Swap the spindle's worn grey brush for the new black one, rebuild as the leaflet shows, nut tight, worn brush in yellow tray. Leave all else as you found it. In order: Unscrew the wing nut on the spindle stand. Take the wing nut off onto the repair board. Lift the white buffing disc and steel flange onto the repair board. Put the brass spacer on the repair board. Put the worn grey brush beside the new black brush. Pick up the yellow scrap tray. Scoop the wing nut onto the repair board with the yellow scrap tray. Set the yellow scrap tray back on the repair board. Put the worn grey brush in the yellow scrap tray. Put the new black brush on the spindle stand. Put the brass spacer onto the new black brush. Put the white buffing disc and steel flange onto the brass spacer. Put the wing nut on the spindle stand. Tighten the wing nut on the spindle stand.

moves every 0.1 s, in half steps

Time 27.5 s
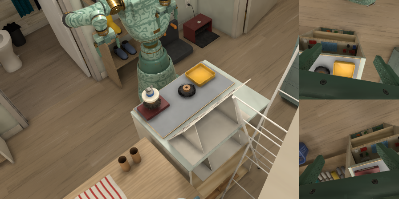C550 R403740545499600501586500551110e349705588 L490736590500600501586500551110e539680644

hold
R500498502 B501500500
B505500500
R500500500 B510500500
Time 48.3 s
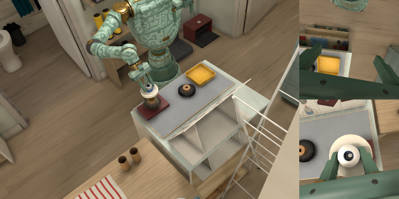C550 R457758482533587462424500435043e383728546 L514736599500600501586500551110e575677638

R504418500
R533442493
R566470487
R586502483e573496471
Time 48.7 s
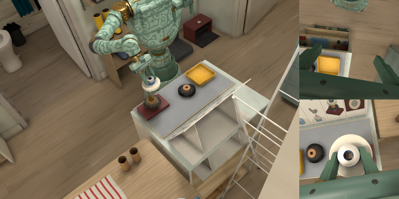C550 R464746481533587463424500434043e392723542 L514736599500600501586500551110e575677638

R590528483e571504477
R580552484
R570570487
R562582488
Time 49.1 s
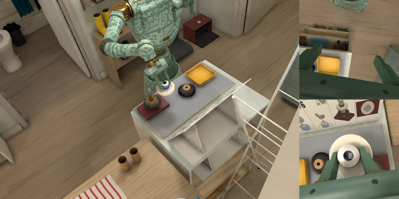C550 R481756477532587463424500435043e406727538 L514736599500600501586500551110e575677638

R557586490
R555586490
R555586490
R555588490
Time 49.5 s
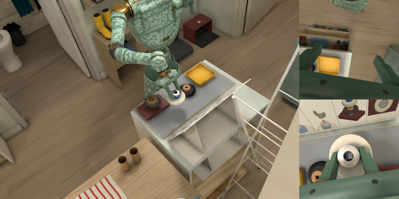C550 R493775475532587463424500435043e417735538 L514736599500600501586500551110e575677638

R551586489
R535574494
R518560498
R506544501
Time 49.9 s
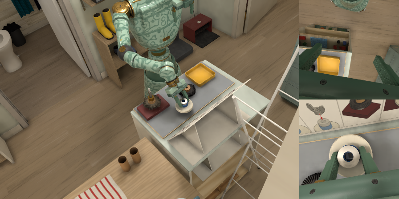C550 R501791473532587463424500435043e427741540 L514736599500600501586500551110e575677638

R500532502
R498514502
hold
hold
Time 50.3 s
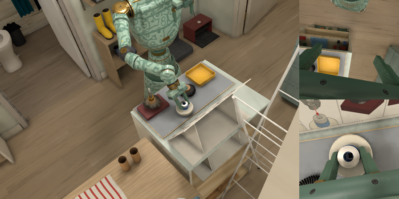C550 R501795474533587462424500435043e428743540 L514736599500600501586500551110e575677638

hold
R500500500498500500518
hold
hold
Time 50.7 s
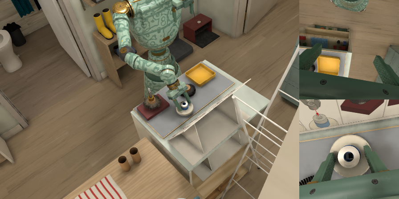C550 R501795473533586462424500435061e427743540 L514736599500600501586500551110e575677638

hold
R500488502
R500466502
R493440505
R482420514
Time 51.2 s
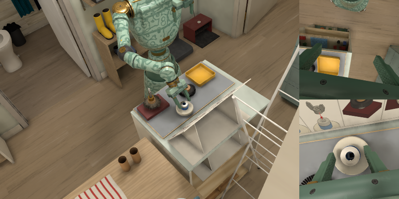C550 R501789474533586462424500435061e426741540 L514736599500600501586500551110e575677638

R465424531502500500492e441466492
R443448550
R427472563
R421486568
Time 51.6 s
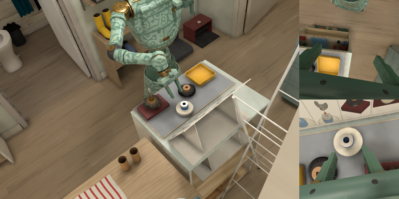C550 R490776483533586461424500435053e409736539 L514736599500600501586500551110e575678638

R418492570
R418494570
R417494566
R412494555
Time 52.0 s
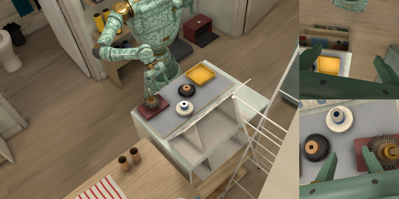C550 R473774497533586461424499435053e388734545 L514736599500600501586500551110e575678638

R406496531
R404498496
R419502468
R445504448
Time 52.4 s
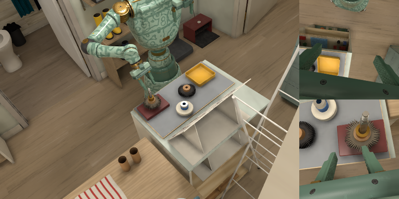C550 R454774497533586462424500435053e373730553 L514736599500600501586500551110e575677638

R480506444
R512508445
R529510453
R532508461
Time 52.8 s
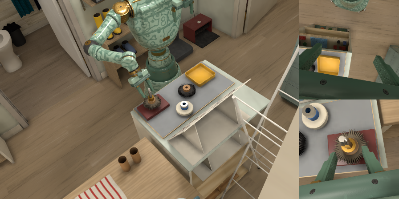C550 R454776486533587463424501434053e378733550 L514736599500600501586500551110e575677638

R523504474
hold
R502500500
hold
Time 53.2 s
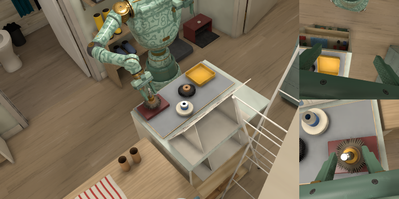C550 R457777482533587462424500435053e382734548 L514736599500600501586500551110e575677638

hold
hold
R502498500
hold
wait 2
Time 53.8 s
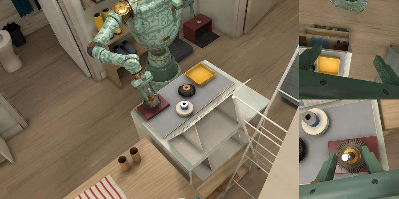C550 R457777482533587462424500435053e382734548 L514736599500600501586500551110e575677638

R500508500
R498518502
R498520502
R498516502
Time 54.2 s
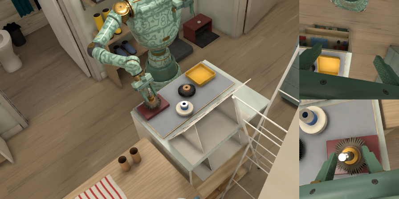C550 R457780482533587462424500435053e382735548 L514736599500600501586500551110e575677638

R500508500
R500502500
hold
R500500502500500500467
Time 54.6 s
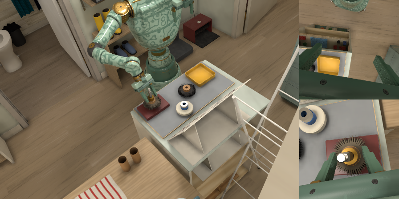C550 R457781482533587462424500435053e382735548 L514736599500600501586500551110e575677638

hold
hold
hold
R500494500
R500474500
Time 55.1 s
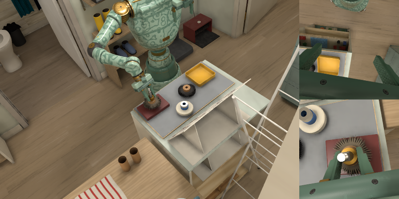C550 R457781482533587462424500435031e382735548 L514736599500600501586500551110e575677638

R500450502
R498424502e498468496
R498408502
R500400502
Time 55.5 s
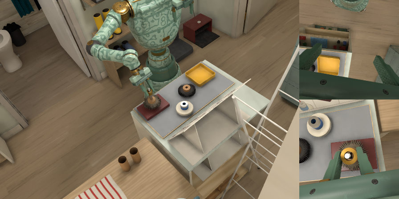C550 R457766482533587462424500435031e382730547 L514736599500600501586500551110e575677638

R503408506
R523440527
R543482551
R552530560
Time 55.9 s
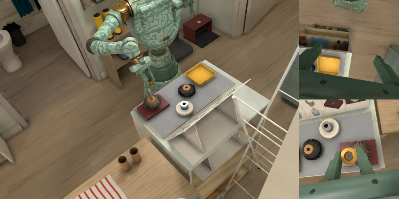C550 R461754488533587462424500435031e384726545 L514736599500600501586500551110e575677638

R550564557
R545584551
R541590548
R541590548
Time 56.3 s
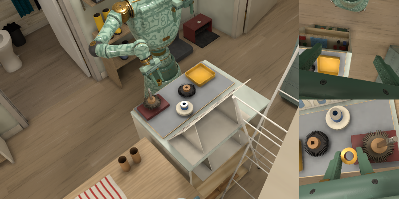C550 R471770499532587462424500435031e386732545 L514736599500600501586500551110e575677638

R541588548
R541588546
R538588542
R527578531e516532502
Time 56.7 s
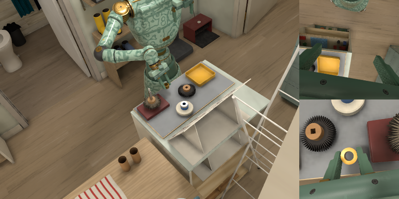C550 R480790508532587462424500435031e391741545 L514736599500600501586500551110e575677638

R514564520
R505546509
R502532504
R500516502
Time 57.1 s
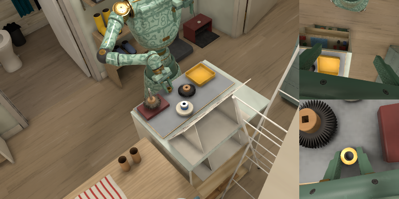C550 R482801511532587462424500435031e393746546 L514736599500600501586500551110e575677638

hold
hold
R498498500500500500518
hold
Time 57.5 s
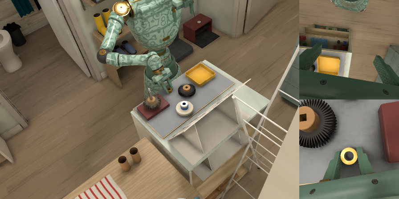C550 R482801511533587462424500435045e393746546 L514736599500600501586500551110e575677638

hold
hold
R500496502
R500480502
R496458500500500500515
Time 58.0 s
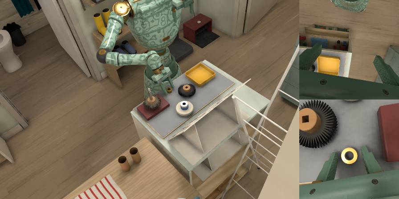C550 R482799511533587462424500435062e393745546 L514736599500600501586500551110e575677638

R483438490
R466428478
R447430466
R434442457
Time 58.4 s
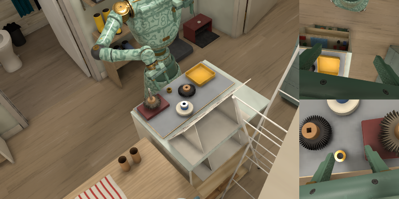C550 R473785505533587462424500435064e387738546 L514736599500600501586500551110e575677638

R427456452
R423468450
R423482446
R431494445
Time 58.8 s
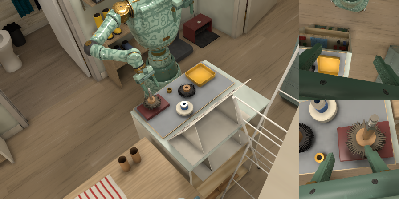C550 R457779494533587462424500435064e377733550 L514736599500600501586500551110e575677638

R459506446
R489512447
R513512455
R521508468498500500500
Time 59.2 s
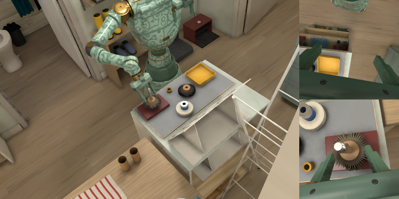C550 R456781484533587463425501434064e380734549 L514736599500600501586500551110e575677638

R516504484
hold
hold
hold
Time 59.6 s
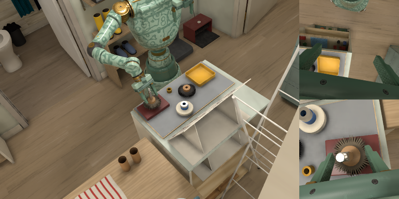C550 R457782482533587462425500434064e382735548 L514736599500600501586500551110e575677638

R500514502
R500524502500500500468
R500518502
R500506502
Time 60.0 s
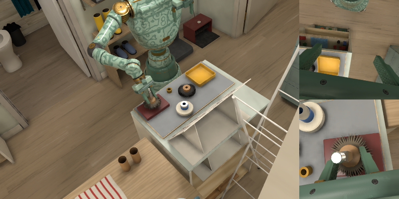C550 R457785482533586462424500434043e382736548 L514736599500600501586500551110e575677638

hold
R500498502
R500480502
R500452502
R500424502
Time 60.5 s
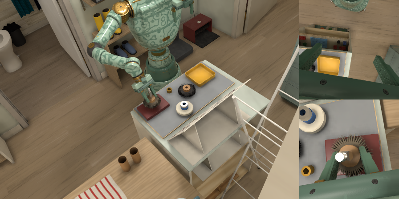C550 R457781482533587462424500435043e382734548 L514736599500600501586500551110e575677638

R500406502
R500400502
R498400502
R498400502
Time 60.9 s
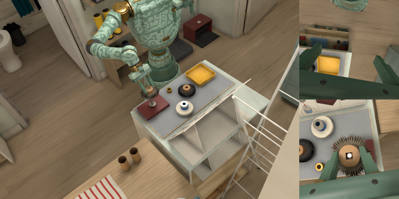C550 R457760482533586462424500434043e383728547 L514736599500600501586500551110e575677638

R506404505e515462489
R537432508e534468481
R571466513
R595498516
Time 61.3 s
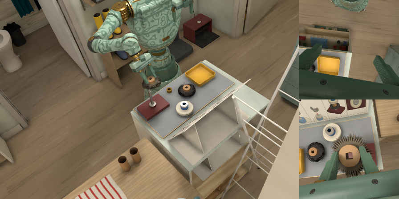C550 R464746484533587462425500434042e390722543 L514736599500600501586500551110e575677638

R603518519
R603532519
R601540518
R599548518
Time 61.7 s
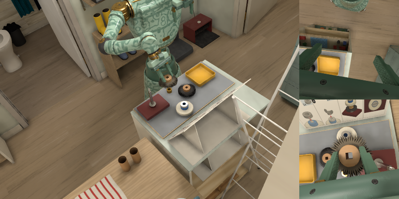C550 R486752488533587463424500435042e405724538 L514736599500600501586500551110e575677638

R597552518
R597552518
R596552520
R597552518
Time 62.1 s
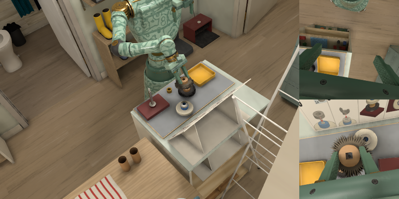C550 R507764491533587463424500434042e422729537 L514736599500600501586500551110e575677638

R595552518
R595554518
R595556518
R585564515
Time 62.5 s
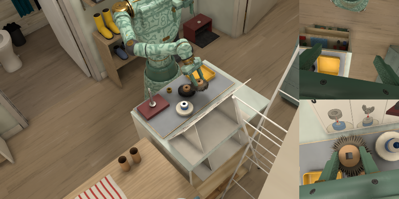C550 R527775495532587463424500434042e442734541 L514736599500600501586500551110e575677638

R567574511
R538574506
R514566503
R500550500
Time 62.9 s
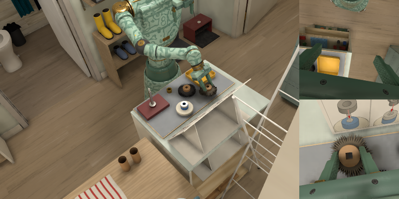C550 R537790497533587462424500435042e452740546 L514736599500600501586500551110e575677638

R496534500
R498516500
hold
hold
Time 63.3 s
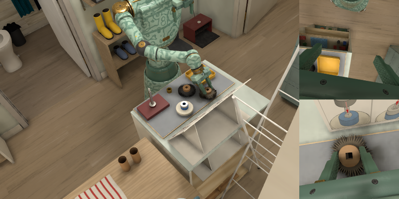C550 R536795497533587462425500434042e452742547 L514736599500600501586500551110e575677638

hold
R500500502500500500518
hold
hold
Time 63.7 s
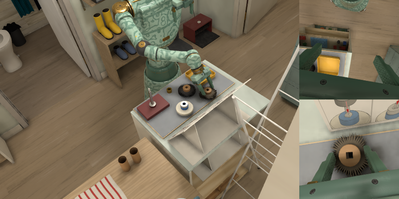C550 R536795497533587462425500434060e452742547 L514736599500600501586500551110e575677638

R498498500
R498486500e495488493
R498464502
R488458521500502500470
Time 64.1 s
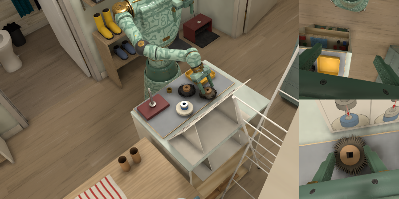C550 R536791497533586462424500435059e451740546 L514736599500600501586500551110e575678638

R468466553500506500500
R450484577500508500500
R443500589502508500500
R442510591502508500500
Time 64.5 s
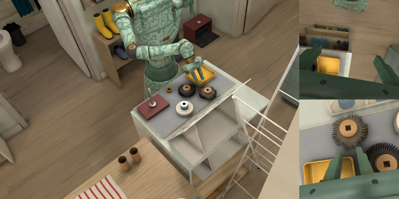C550 R526788513531586460421500439030e438741541 L514736599500600501586500551110e575678638

R444512591502508502500
R452518575502508502496
R471528547
R486526523
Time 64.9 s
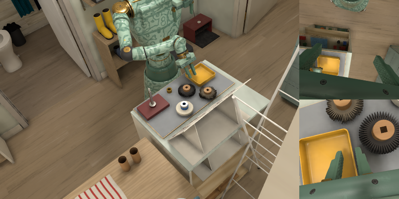C550 R518792526529586459418500442026e430743541 L514736599500600501586500551110e575678638

R495516510
hold
hold
hold
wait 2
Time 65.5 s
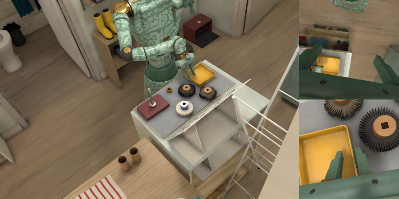C550 R518793527529586459418500442026e430744541 L514736599500600501586500551110e575677638

R496514496
R493528493
R492534495
R498530500
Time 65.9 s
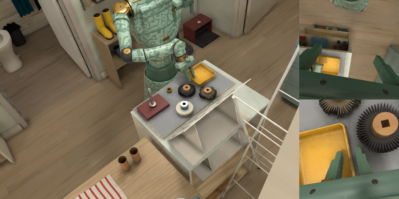C550 R517798526529587459418500442026e429747542 L514736599500600501586500551110e575677638

R500518502
R500506502
hold
R498498500500500500474
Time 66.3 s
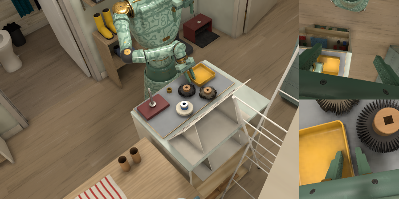C550 R517800526529586459418500442026e429748542 L514736599500600501586500551110e575677638

hold
hold
hold
R500498504
R493494511
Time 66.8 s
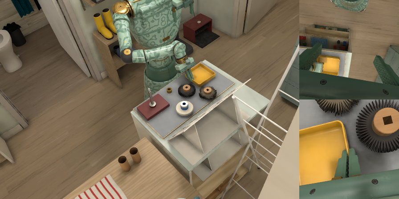C550 R516800526529587459418500442002e429748542 L514736599500600501586500551110e575677638

R486490521
R477492532
R470498539
R468500541
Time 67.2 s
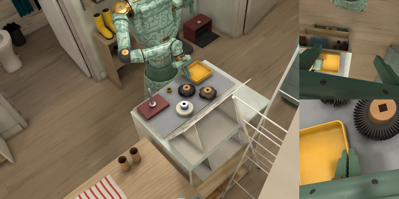C550 R512799532529586459418500442002e425748542 L514736599500600501586500551110e575678638

R472500537
R481504524
R491508513
R497506506
